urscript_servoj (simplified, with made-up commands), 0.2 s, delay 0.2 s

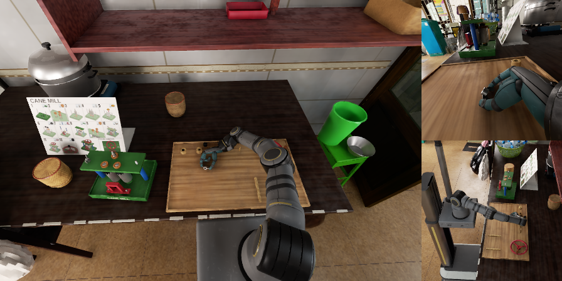R joints 24 100 53 48 -8 73 -56, 467 144 760, -70 32 -65, 42 91 0, 19, tips 14 17 104, 13 62 106, 5 36 55. Torso joints 578. Base. Camera 15 153 1543, 61 -4 -79, -7 -100 0
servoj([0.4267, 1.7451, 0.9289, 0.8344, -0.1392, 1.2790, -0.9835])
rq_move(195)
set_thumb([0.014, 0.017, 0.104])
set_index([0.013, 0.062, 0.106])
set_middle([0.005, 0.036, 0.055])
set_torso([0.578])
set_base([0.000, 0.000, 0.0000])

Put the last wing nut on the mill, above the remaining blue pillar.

servoj([0.4758, 1.6926, 0.9278, 0.9466, -0.1412, 1.2122, -0.9692])
rq_move(241)
set_thumb([0.013, 0.024, 0.103])
set_index([0.013, 0.055, 0.104])
set_middle([0.005, 0.038, 0.053])
set_base([0.000, 0.000, 0.0001])
